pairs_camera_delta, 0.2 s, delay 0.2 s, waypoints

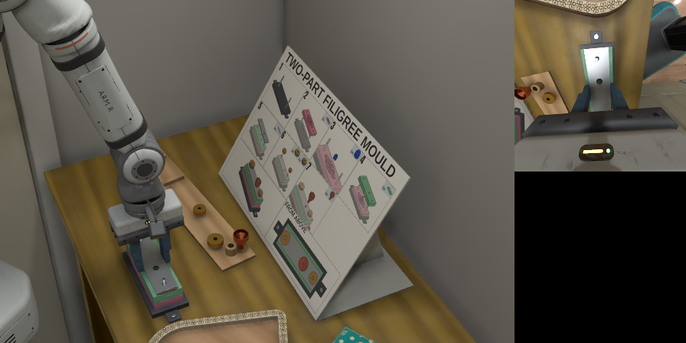R -176 146 1436, 2 77 64, -90 29 -32, 36. Base. Camera 1093, 0 -76 -65

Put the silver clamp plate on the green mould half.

position x=+0 y=+2 z=+1 rotation rx=+0.0 ry=+0.3 rz=+0.5 grip=+11 | base forward=+0 left=+0 turn_left=+0.0
